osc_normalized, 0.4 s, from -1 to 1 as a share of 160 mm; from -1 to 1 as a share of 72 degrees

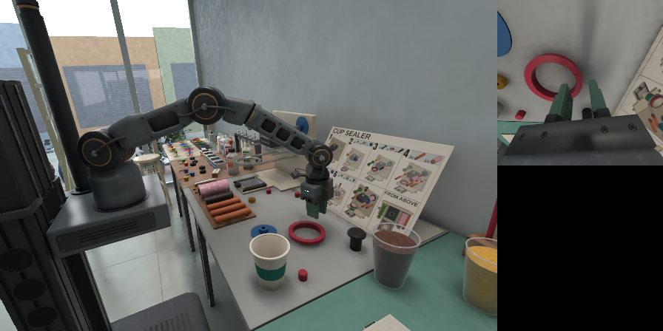R 603 -256 66, 1 0 -100, 97 25 1, 30. Base. Camera 151 -766 452, 39 87 -32, 90 -43 -7

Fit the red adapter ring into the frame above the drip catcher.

[-0.007, -0.014, -0.045, 0.001, -0.002, -0.004, 0.37, 0.000, 0.000, 0.000]
